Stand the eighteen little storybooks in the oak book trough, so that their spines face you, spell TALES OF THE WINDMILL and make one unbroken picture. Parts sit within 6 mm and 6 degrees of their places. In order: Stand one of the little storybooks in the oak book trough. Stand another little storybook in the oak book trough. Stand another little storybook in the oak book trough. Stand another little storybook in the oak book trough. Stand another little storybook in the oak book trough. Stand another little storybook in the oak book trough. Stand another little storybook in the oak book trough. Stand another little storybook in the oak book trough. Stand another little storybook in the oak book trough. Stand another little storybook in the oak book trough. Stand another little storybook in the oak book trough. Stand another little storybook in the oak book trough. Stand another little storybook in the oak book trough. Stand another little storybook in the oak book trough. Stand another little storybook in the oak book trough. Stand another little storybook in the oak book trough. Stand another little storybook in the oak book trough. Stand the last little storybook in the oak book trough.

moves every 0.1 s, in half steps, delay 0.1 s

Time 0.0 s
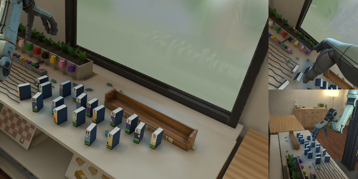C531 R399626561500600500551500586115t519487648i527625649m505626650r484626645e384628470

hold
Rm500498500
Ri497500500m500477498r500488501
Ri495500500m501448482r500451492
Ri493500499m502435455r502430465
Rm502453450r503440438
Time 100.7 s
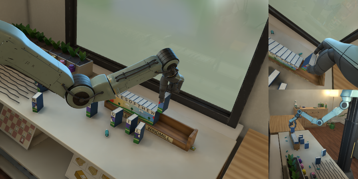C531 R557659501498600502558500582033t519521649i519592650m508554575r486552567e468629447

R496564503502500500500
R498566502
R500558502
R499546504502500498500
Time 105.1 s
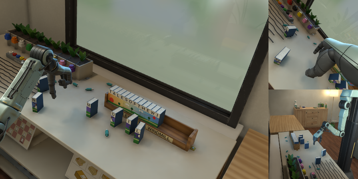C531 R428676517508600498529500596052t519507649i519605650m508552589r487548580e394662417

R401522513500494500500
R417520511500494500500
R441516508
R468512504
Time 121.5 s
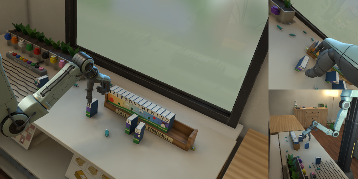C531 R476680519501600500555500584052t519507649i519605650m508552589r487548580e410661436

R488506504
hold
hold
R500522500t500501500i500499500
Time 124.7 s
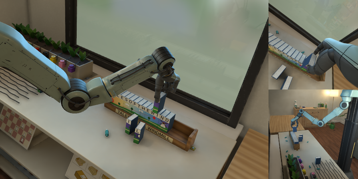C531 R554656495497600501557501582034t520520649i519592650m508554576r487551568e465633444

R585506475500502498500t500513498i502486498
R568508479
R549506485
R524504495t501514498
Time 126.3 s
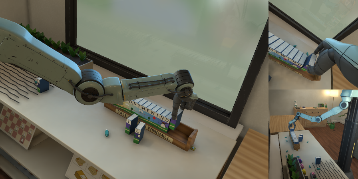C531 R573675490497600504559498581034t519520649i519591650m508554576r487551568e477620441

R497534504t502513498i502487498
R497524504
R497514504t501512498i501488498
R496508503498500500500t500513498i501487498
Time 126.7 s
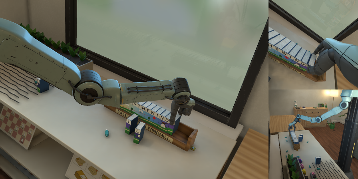C531 R573680491498600504559498581034t520520649i520591650m508554576r487551568e476621441

Rt501515498i502486498
R500500500498500502500t501516498i502485498
hold
R500498500500500500500
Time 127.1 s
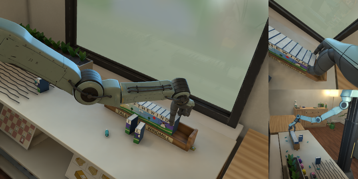C531 R572681491497600503559499581034t519520649i519591650m508554576r487551568e477621442

hold
R498500500t501511499i502489499
R498502502500500498500t500504500i500496500
R496502503497500496500t500499500i500501500
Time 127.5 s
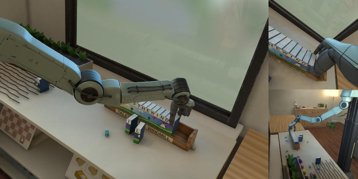C531 R572681491497600503559499581034t519520649i520592650m508554576r487551568e476621442

hold
R498498500t500499500
R500490500i500501500
R500480500t500497500i500503500
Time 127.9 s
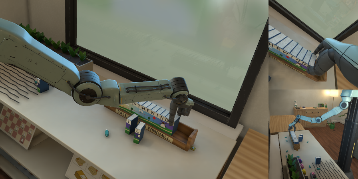C531 R572681491499600502559499581037t519518649i519594650m508554576r487551568e475622442

R496458501t501494500i500507500m500499504r500499503
R490440499t500491500i500509500m500499507r500498507
R472442502498500498500t500492500i500509500m500500507r500497508
R454454504t500495500i500505500m500500507r500498508
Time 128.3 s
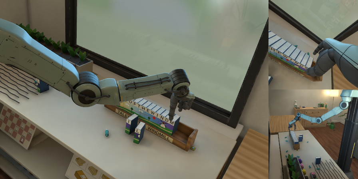C531 R570671491499600502559499581047t519511649i519601650m508553581r487550572e474623442

R442464506498502498500m499500506
R430476507496502499500m499499505r500500503
R418490509496500499500m500499503
R411504510496500499500r500500501
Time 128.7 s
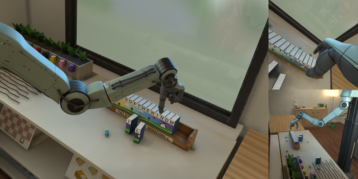C531 R554664492502600500560499580052t519507649i519605650m508552589r487548579e461637442

R406516508496502497500m500500501
R406530508496502497500
R409540510496500499500
R420552509496500499500
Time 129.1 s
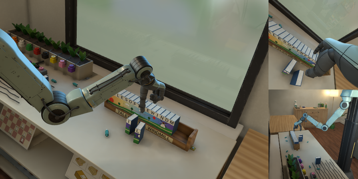C531 R534669494506600497561499579052t519507649i519605650m508552589r487548579e444649441

R434560507
R456552504498500500500
R476540503
R490522501500500500500
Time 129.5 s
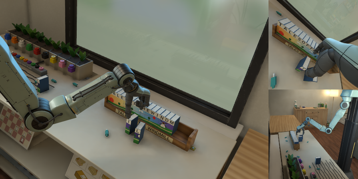C531 R524679495507600495561500579052t519507649i519605650m508552589r487548579e433654439

hold
hold
R500522500t500501500
R500542500500498500500t500505500i500497500
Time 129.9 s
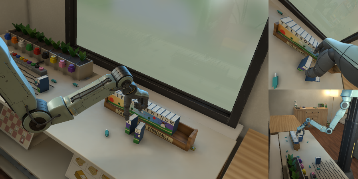C531 R524682495507600495561500579052t519507649i519605650m508552589r487548579e431655438

R498540500t500508500i500493500
R500524500t500510500i500490500
R500510500t500510500i500489500
Rt500503500i500497500
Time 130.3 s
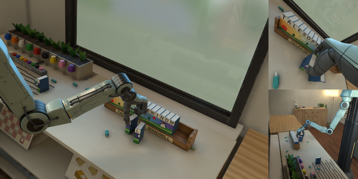C531 R523689495507600495560500580037t519517649i519595650m508552589r487548579e430656438

Rt501514498i502487498m500500497r500501498
R500496500t502526495i503475495m500500496r500500496
R500480500t503534492i505467492
R500458500t503532492i504469492m500500496r500500496
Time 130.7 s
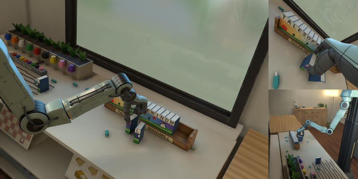C531 R523689495507600495560500580032t519521648i520592650m508552586r487548577e429656438

R502430500t503533492i504468492m500500496r500500497
R506410499t503529493i503471493r500500497
R524404495t502525495i503474495m500500496r500501497
R545410492t502521496i502479496r500501497
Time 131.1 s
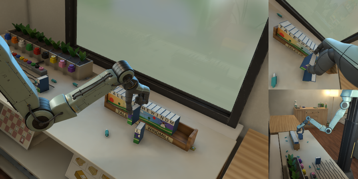C531 R524672495507600495560499580032t520522648i520592650m508552582r487548573e434654439

R569426489500498502500t501517497i501482497m501500496r500501497
R587444484t501515498i501485498m501500497r500501497
R599462483500498502500t501513498i502487498m500501497
R603474482t501512498r500501498
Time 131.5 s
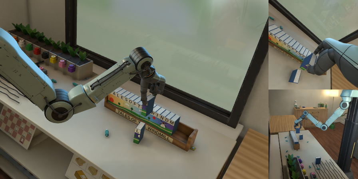C531 R544657492506600495559500581033t520521649i519592650m508553577r487550569e455641443

R605486482502498500500i501488499r500502499
R603494482t500515498i501485498m500501499
R595502483t501519497i502481497
R585506485t501520497
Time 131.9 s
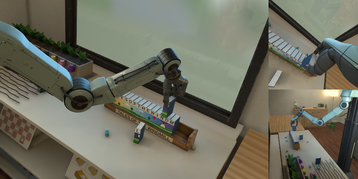C531 R563655488504600496558501581033t520521649i519592650m508554576r487552567e468630443

R571510489500500498500t501519497
R555510491t501518497i502482497
R533506494502500498500
R512502498t501516498i502484498
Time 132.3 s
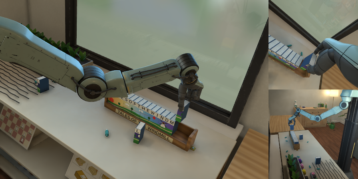C531 R578657486504600496558501582033t520521649i519592650m508554576r487552568e480616442

hold
Rt501515498
Ri502485498
R500510500t501514498
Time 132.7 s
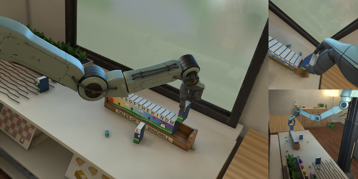C531 R578657486505600497558500581033t520521649i520592650m508554576r487552568e480616442

R500524498502498500500i501486498
R498542498504498501500
R498560498
R498568500502500500500
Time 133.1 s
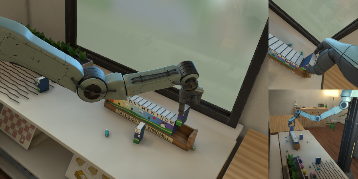C531 R578664486504600498557499582033t520521649i519593650m508554576r487552568e479617441

R499564504502500498500
R499550504
R497538504502500498500t501513498
R497528504
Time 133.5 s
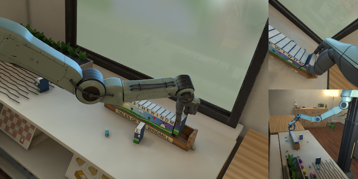C531 R578677486505600499557498582033t520521649i519593650m508554576r487552568e478619441

R497520504i502487498
R498510502498500500500
R498506502
R500502502498500500500t501516498i502485498
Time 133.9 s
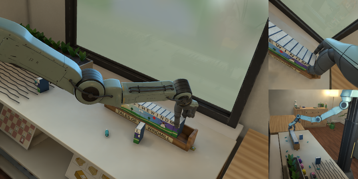C531 R577681487505600499557498582034t520521649i520592650m508554576r487552568e477620441

Rt501517497i502483497
hold
hold
R496500501t501512498i501488498
R496500501498500498500t500504500i500497500
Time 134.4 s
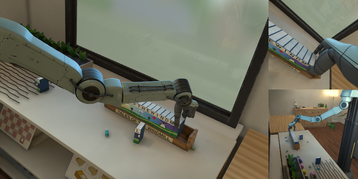C531 R577681487505600498557499582034t520521649i520592650m508554576r487552568e478619441

Rt500499500i500501500
R498498500
R498490500i500501500
R498478500t500499500
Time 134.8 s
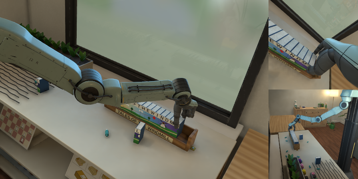C531 R577681487506600497557499582036t520519649i520594650m508554576r487552568e477621442

R494458499500498498500t500497500i500503500
R486442498500496498500t500492500i500507500m500499505r500498504
R465452497498494498500t500490500i500510500m500499507r500499506
R445472493498494498500t500491500i500508500m500500507r500499506
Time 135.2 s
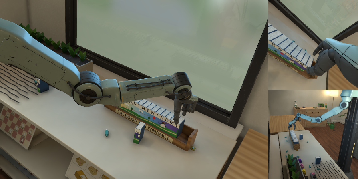C531 R575673487507600497556498583041t519516649i520597650m508554577r487552568e475623441

R432484491498494498500t500495500m500500507r500499506
R418498489496492497500m500499506r500498505
R405514486496488497500m500499505r500498505
R401528487496488497500m500499503
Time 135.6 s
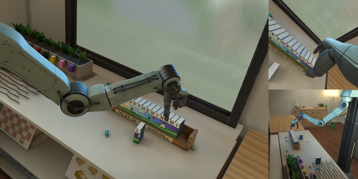C531 R561669485511599496552498585053t519507649i520605650m508553586r487549576e463635439

R405536486496490497500m500500502
R412544488496490499500
R422544490496490499500
R442538492
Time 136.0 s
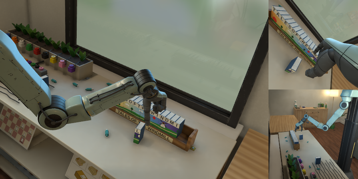C531 R541675482515599494545499589053t519507649i520605650m508552589r487548579e446649436

R463528495498496500500
R484514498
hold
hold
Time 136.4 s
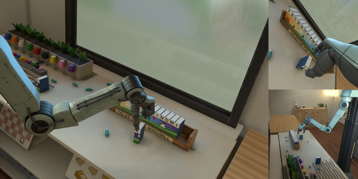C531 R532681480516598493541500591053t519507649i520605650m508552590r487548579e437653434

R500500500
R500504500t500502500i500498500
R500524500t500505500i500495500
R500540500t500509500i500491500
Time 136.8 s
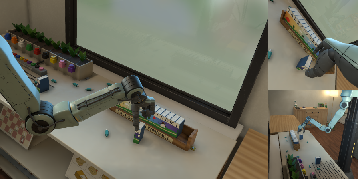C531 R532682480516599493541500591052t519507649i520605650m508552590r487548579e437653434

R498536500t500511500i500490500
R500522500t500511500i500495500
R500512500i500491499m500500499r500500499
Rt500497500i500499500m499500500r500500501
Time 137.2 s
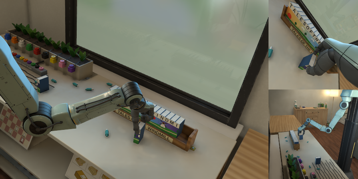C531 R532689480515599493541500591036t519518649i520594650m508552590r487548579e435654433

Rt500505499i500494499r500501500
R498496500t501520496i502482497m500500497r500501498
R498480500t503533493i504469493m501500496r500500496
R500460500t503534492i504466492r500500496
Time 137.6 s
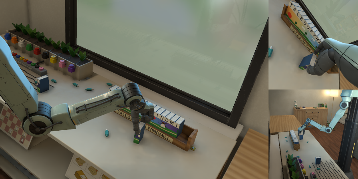C531 R532689480515599493541500591033t519521648i520592649m507553588r487549578e435654433

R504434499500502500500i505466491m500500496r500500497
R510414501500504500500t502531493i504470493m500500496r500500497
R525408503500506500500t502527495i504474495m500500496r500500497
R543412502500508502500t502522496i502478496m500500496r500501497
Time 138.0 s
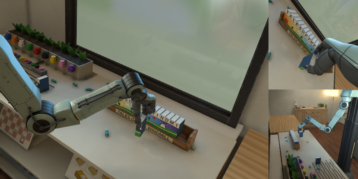C531 R533676480516598493543500590032t519521648i520591650m508553583r487549574e439652435

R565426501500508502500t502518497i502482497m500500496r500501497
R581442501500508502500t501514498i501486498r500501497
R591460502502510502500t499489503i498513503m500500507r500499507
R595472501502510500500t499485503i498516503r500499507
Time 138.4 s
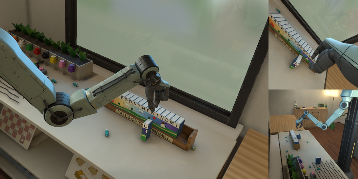C531 R546659481514599492548500588007t521537646i522574647m508553578r487550570e454643438

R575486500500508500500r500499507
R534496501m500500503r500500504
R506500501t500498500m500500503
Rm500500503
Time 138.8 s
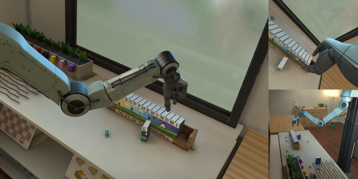C531 R561656481512599492553501585029t520523649i520589650m508552586r487549578e466633440

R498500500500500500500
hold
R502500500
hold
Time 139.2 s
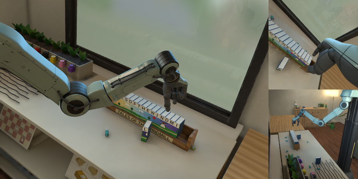C531 R561656481512599492553501585030t520522649i520590650m508552589r487549580e466633440

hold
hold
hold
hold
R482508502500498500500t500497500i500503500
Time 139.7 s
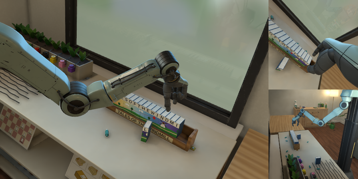C531 R561656481512599492553501585030t520522649i520590650m508552589r487549580e466633440

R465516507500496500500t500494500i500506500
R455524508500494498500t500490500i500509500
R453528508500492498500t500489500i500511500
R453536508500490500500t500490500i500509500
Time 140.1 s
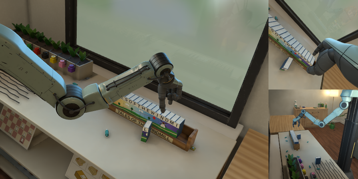C531 R555659482513599492551500586038t519517649i520596650m508552589r487549580e461638439

R454540506500488500500
R460546505498488500500
R467548506500490498500
R473552506500490498500
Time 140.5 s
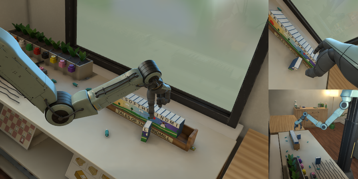C531 R545667484515599493543500590052t519507649i520604650m508552589r487549580e452644438

R480554503500492500500
R490548501500494500500
R496540499500494500500
R498522500
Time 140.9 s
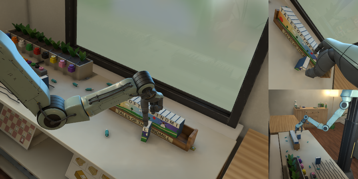C531 R541680485516598494537500593052t519507649i520604650m508552589r487549580e446649437

hold
hold
hold
hold
R502522498t500502500i500498500
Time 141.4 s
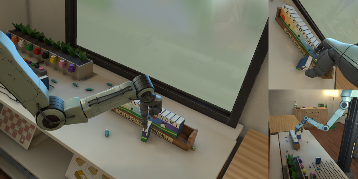C531 R541682485516598494536500593052t519507649i520604650m508552589r487549580e445649436

R502542498t500505500i500495500
R500540500t500509500i500492500
R500524500t500511500i500490500
Rt500510500i500495500
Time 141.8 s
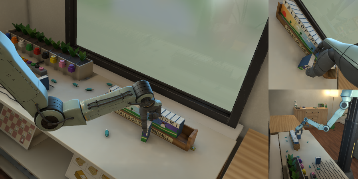C531 R541688485516599494536500593045t519512649i520600650m508552589r487549580e444649436

Rt500503500i500495500
hold
R500496500t501513498i501484498m500500498r500500498
R500480500t502528494i503472494m500500496r500500496
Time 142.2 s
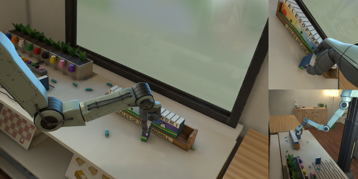C531 R541689484516598494536500593036t519518649i520593650m508552589r487549580e444650436

R500458500t503535491i505467491
R502428500500504500500t502531493i504470492m500500496r500500496
R506404501500508500500t502529494i504470493m500500496r500500497
R522394501500510500500t502525495i503474494m500500496r500500497
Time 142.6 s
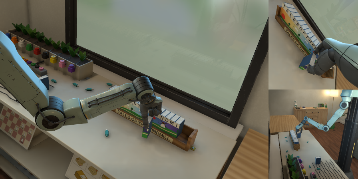C531 R541677484517598494538500592032t519521649i520591650m508553584r487549575e447648437

R538400499500512502500t502520496i503479496m500500496r500500497
R562412496502514502500t501515498i502484498m500500496r500501497
R580430493502514502500t501512498i501487498r500501497
R596454493500514500500t500510499i501488499m500500497r500501497
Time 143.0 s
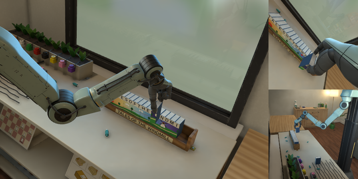C531 R552657484515599493547499588033t520520649i520591650m508553579r487549571e461637440

R602478494500514500500i501489499m500501497r500501497
R598500493502512500500i501488499
R590512494502510498500m500501499r500502498
R572520494i501489499
